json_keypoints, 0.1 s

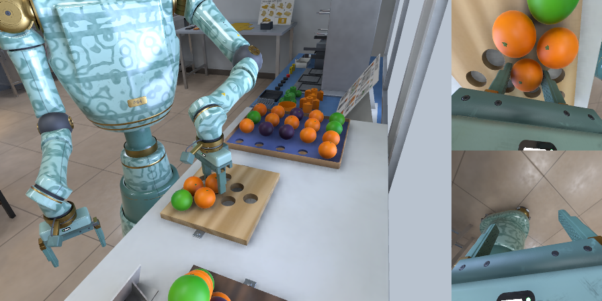R 360 -283 767, 0 0 -100, 0 -100 0, 110. L 449 98 889, 0 0 -100, -99 -15 0, 53. Base. Camera 1024 -159 1385, -75 39 -53, 49 87 -6
{"right": {"points": [360.0, -282.6, 887.2, 359.9, -217.6, 767.2, 359.9, -347.6, 767.2]}, "left": {"points": [449.9, 97.4, 1009.0, 413.2, 92.4, 889.2, 485.5, 103.2, 888.9]}, "base": [0.0, 0.0, 0.000]}

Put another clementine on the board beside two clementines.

{"left": {"points": [450.6, 98.4, 1008.6, 406.6, 92.1, 888.7, 493.7, 105.3, 888.5]}, "base": [0.1, -0.2, 0.000]}
